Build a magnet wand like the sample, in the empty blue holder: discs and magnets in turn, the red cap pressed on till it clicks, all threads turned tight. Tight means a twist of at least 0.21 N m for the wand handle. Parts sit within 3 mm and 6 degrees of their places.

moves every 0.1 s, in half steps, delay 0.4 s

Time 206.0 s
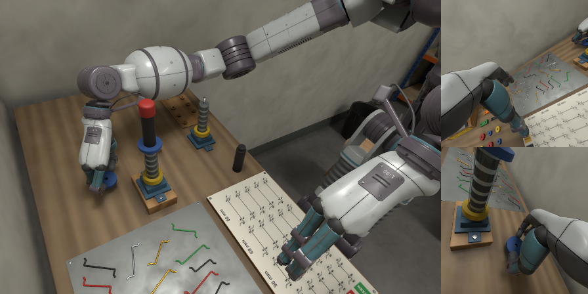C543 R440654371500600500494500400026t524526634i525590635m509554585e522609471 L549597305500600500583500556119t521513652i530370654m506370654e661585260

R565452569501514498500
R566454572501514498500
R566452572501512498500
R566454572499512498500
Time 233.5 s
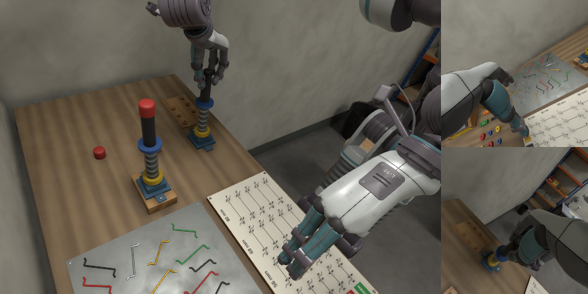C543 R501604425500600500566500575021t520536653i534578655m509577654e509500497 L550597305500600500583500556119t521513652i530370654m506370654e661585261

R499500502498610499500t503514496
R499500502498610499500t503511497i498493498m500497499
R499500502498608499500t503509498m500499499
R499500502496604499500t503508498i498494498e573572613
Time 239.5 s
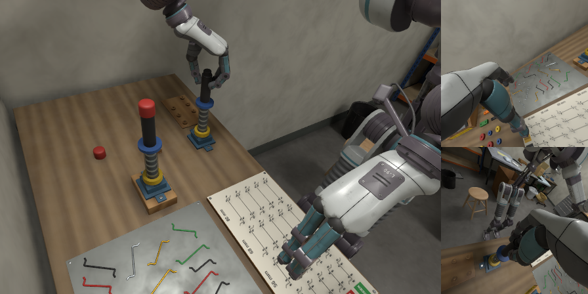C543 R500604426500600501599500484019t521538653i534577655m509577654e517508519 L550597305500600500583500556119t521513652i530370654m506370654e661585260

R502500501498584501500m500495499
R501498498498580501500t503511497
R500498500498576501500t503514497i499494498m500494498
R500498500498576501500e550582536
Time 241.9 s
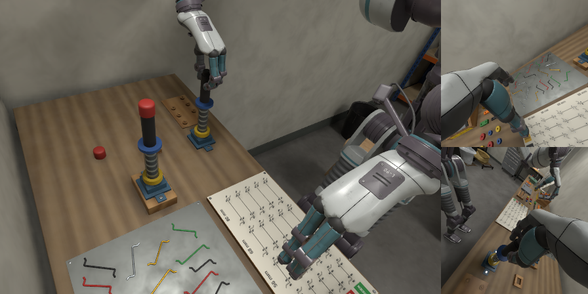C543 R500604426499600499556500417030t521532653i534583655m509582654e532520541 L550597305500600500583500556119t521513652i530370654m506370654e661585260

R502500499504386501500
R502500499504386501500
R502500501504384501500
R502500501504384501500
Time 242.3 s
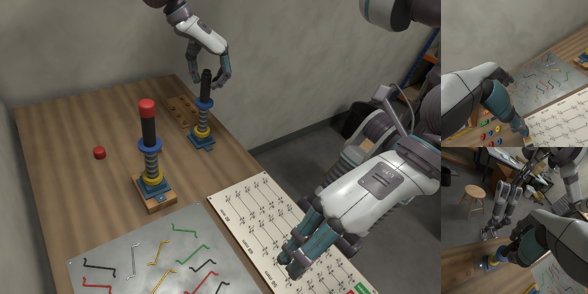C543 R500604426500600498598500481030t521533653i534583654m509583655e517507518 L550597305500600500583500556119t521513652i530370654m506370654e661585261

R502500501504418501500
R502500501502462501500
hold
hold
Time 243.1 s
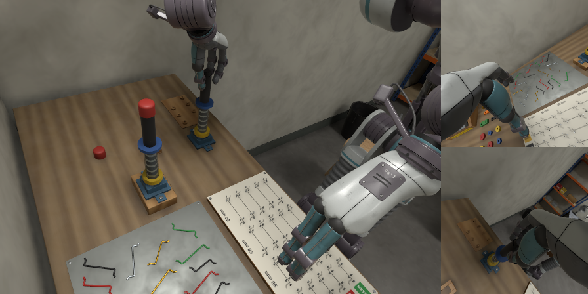C543 R500604425501600499553500585030t521533653i534583654m509583655e509498495 L550597305500600500583500556119t521513652i530370654m506370654e661585260

R500500500500522500500t500504500m500495500
R499500502500536500500t500504500i500496500
R498500501500566500500i500499499m500499499
R498500501500594500500t502508498i500496499m499497498
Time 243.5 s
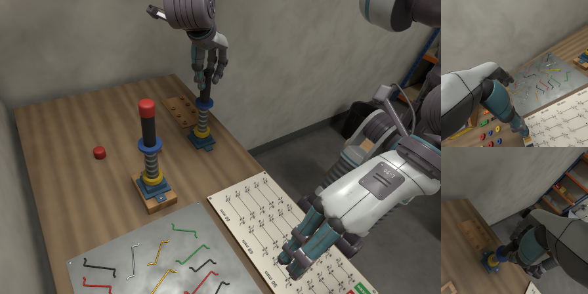C543 R500604425500600500555500584028t521533653i534582654m509581655e509498494 L550597305500600500583500556119t521513652i530370654m506370654e661585260

R499500502500606500500t502514496i499494498m499494497
R499500504498608499500t503514496m499494498
R499500502498610499500t502514496i499492498m500493498
R499498502498610499500m500493498
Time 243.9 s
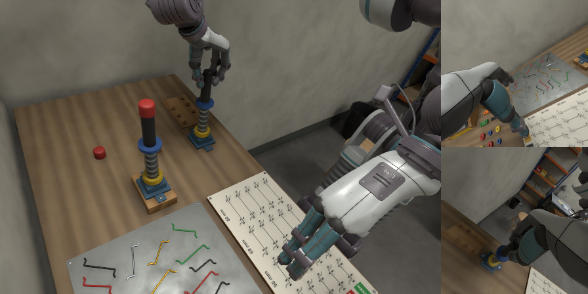C543 R500604425500600500581500558022t520536653i534579654m509578654e509500498 L550597305500600500583500556119t521513652i530370654m506370654e661585260

R499498502498610499500
R499498502498608501500
R499498502498602501500
R499498502498596501500
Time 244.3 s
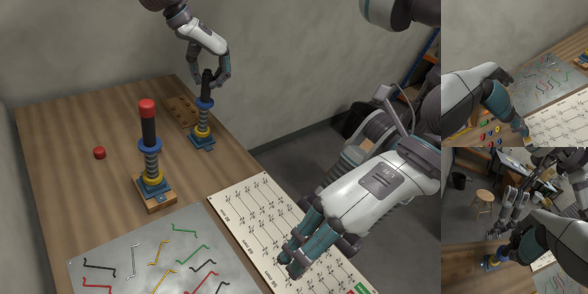C543 R500604426500600501599500483019t521538653i534578654m509577654e515505513 L550597305500600500583500556119t521513652i530370654m506370654e661585260

R500498500498588501500
R500498500498582501500
R501498498498580501500
R501498498498578501500e560616551
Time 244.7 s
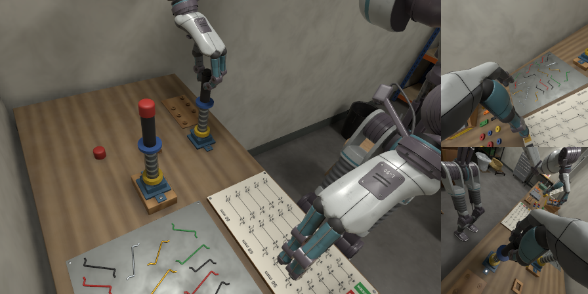C543 R500604426500600501567501426019t521538653i534578654m509576654e528515535 L550597305500600500583500556119t521513652i530370654m506370654e661585260

R500498500497576503500e554598537
R500498500499572504500
R502498501499548502500
R501498498
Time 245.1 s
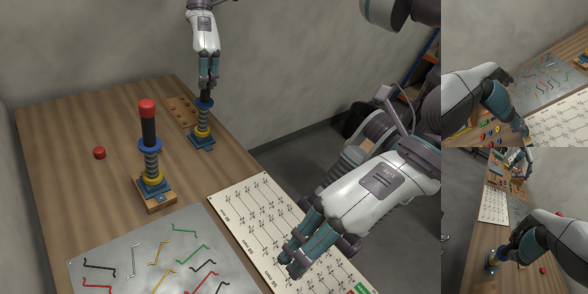C543 R500604426501600500504500400019t521537653i534578654m509576654e541533551 L550597305500600500583500556119t521513652i530370654m506370654e661585260

Rt503512497i498494498m500495498
Rt503509498i498495499m500496499
hold
Rt502508498i499496499m500497499
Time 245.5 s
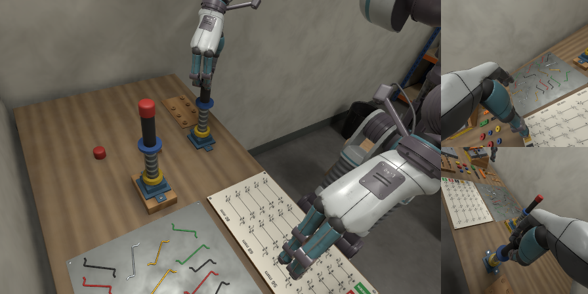C543 R500604426501600499464500407019t521538653i534578654m509576654e549548556 L550597305500600500583500556119t521513652i530370654m506370654e661585261

R500498500500498500500t500503499i500498499m500499499
R500498500500490500500t499500500i500500499m500500499
R500500500502466501500m500501500
R500500500502442501500t500499500i500501500m500501500
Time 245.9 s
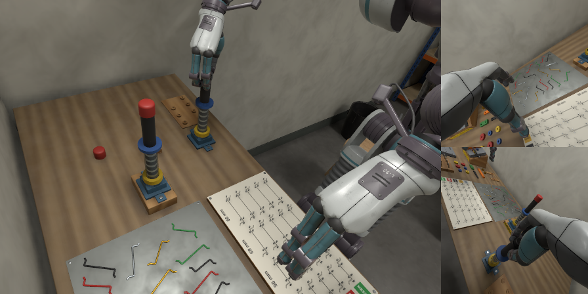C543 R500604426500600499464500407020t522537653i533578655m509576654e550548556 L550597305500600500583500556119t521513652i530370654m506370654e661585261

R500500500500428500500m500502500
R501500498500422500500t500498499i500503500m500503500
R500500500501420498500t500494500i500507500m500508500e441394445
R500500500501420498500i500507500
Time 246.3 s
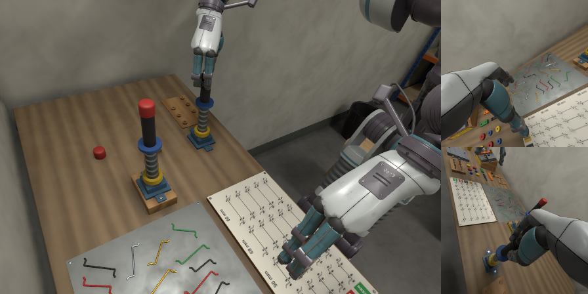C543 R500604426500600500480500402023t521535653i533579654m509578654e548546555 L550597305500600500583500556119t521513652i530370654m506370654e661585261

R501502498501412498500i500504500m500505500
R499498496500404500500
R501500496502396499500
R503502497502390499500
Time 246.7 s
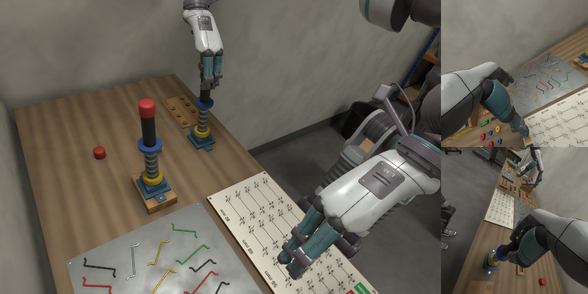C543 R500604426499600500535500406033t521531653i534585654m509584654e538528548 L550597305500600500583500556119t521513652i530370654m506370654e661585260

R501500496502386499500
R502500499502384499500
R502500499504384501500
R502500499504384501500
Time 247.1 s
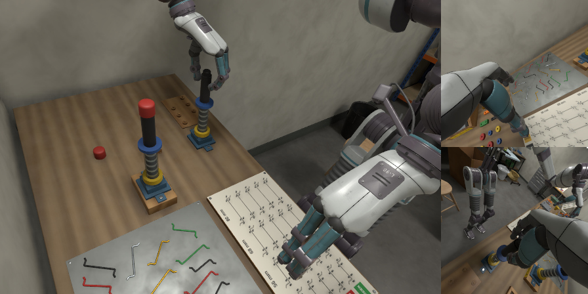C543 R500604426499600499587500451038t521529653i534587654m509587654e524511530 L550597305500600500583500556119t521513652i530370654m506370654e660585260

R502500501504384501500
R502500501504386501500
R502500501502418501500
R500500500502462501500
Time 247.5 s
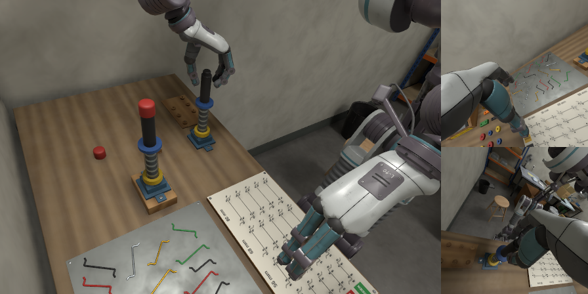C543 R500604426500600498598501522038t521529653i534587654m509587654e513503508 L550597305500600500583500556119t521513652i530370654m506370654e660585260

hold
hold
hold
hold
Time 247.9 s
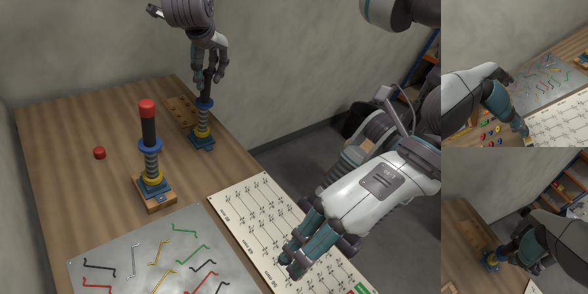C543 R500604425501600499556500583038t521529653i534587654m509587654e509498495 L550597305500600500583500556119t521513652i530370654m506370654e660585260

hold
R502500499t500503500i500499500m500499500
R502500499500502500500t500506500i500495500m500495500
R501500498500504500500i500492500m500492500
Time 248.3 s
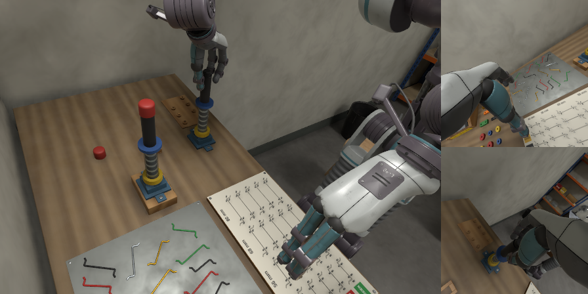C543 R500604426501600500553500585038t521529653i534587654m509587654e509497494 L550597305500600500583500556119t521513652i530370654m506370654e660585260

Rt500505500i500496500m500496500
R500500500500506500500t500504500i500496500m500496500
R500500500500510500500i500496500
R499500502500518500500t500503499i500498500m500499500
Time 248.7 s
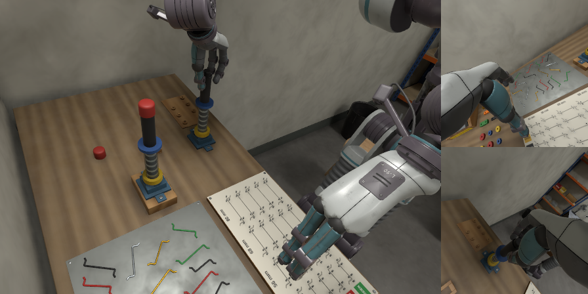C543 R501604425500600500553500585033t521532653i534585654m509585654e509497494 L550597305500600500583500556119t521513652i530370654m506370654e661585260

R499500502500532500500t501510497i499496498m500497498
R499500502500564500500t502515496i499494498m500495498
R498500501500592500500t503513496i499493498
R498498501500606500500t503513497i499491498m499495499
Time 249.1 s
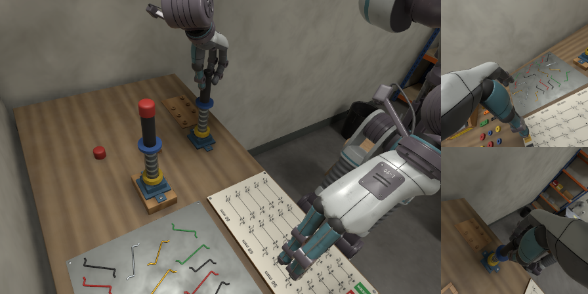C543 R500604425500600500559500581023t521536653i534580655m509578654e509498494 L550597305500600500583500556119t521513652i530370654m506370654e660585260

R499500502498610499500
R499500504498610499500t503513497i498490498
R499498504498610499500t504514496m500495498
R499500502498610499500
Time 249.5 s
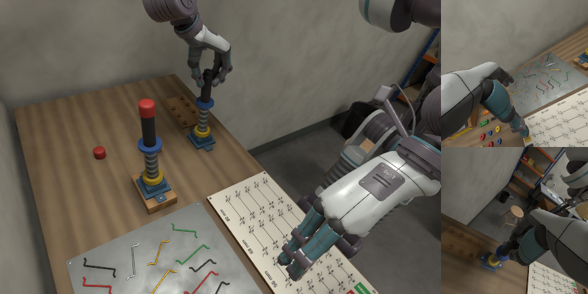C543 R500604425500600501591500542019t520539652i534580654m509577653e510500500 L550597305500600500583500556119t521513652i530370654m506370654e661585260

R499500502498608501500
R499498502498602501500t503513496m500496499
R501498502496596501500
R501500502498588501500t503513497m500497499
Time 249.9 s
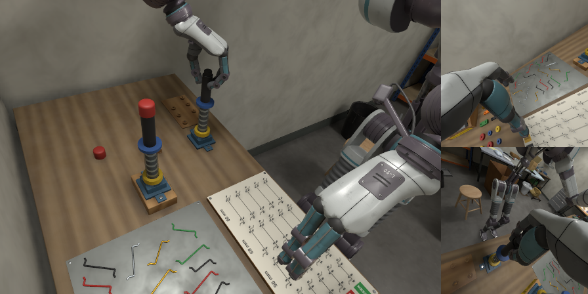C543 R500604426500600501593500464019t520538653i534580655m508575653e517506518 L550597305500600500583500556119t521513652i530370654m506370654e661585260

R500500500498582501500
R501498498498580501500t503513497i499491497e564614565
R501498498498578501500t503512497i499492498m500498499
R500498500499576502500t503510497i499493498
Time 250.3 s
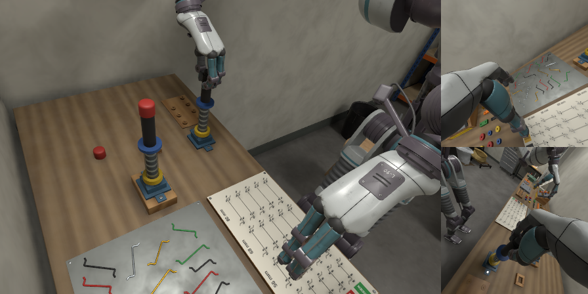C543 R500604426500600501546500411019t521538653i534579655m509575653e531518540 L550597305500600500583500556119t521513652i530370654m506370654e661585260

R500500500499572502500m500499500e539574522
R501498498499548504500t503509498
R501498498t503511498
R501498498499504502500i498492498m500497499
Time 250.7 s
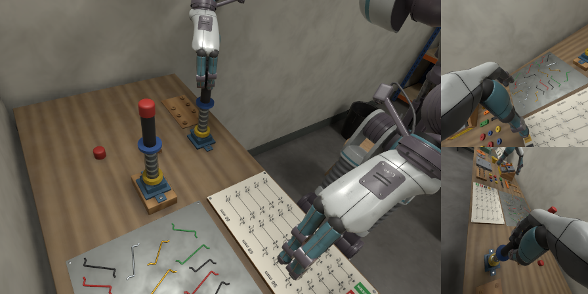C543 R500604426501600500491500400019t521538653i534579655m509575653e544540553 L550597305500600500583500556119t521513652i530370654m506370654e661585261

Rt503511497
Rt503509498i499493498m500498499
Rt502505499i499495499m500499500
R500500500500496500500t501502500i500498500m500499500
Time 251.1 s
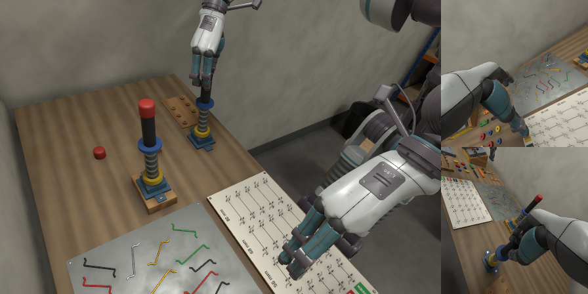C543 R500604426500600500463500407019t521538653i534579655m509576654e550549556 L550597305500600500583500556119t521513652i530370654m506370654e661585261

R500500500500490500500t499500500i499500500m500501500
R500500500500466500500t499500500i500501500
R500500500500440500500t500500499m500501500
R498500499500426500500t500499500i500501500m500502500
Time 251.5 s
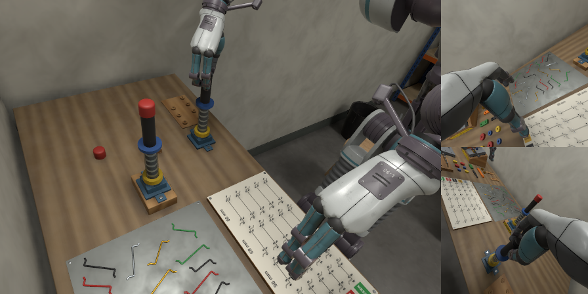C543 R500604426500600499463499407020t521538653i534580655m509576654e550550556 L550597305500600500583500556119t521513652i530370654m506370654e661585261

R498500499502424499500t500497500i500502500m500503500e448390458
R500500500502424499500t500496500i500504500m500505500
R501502498501422498500i500502500
R501498498501416498500m500502500
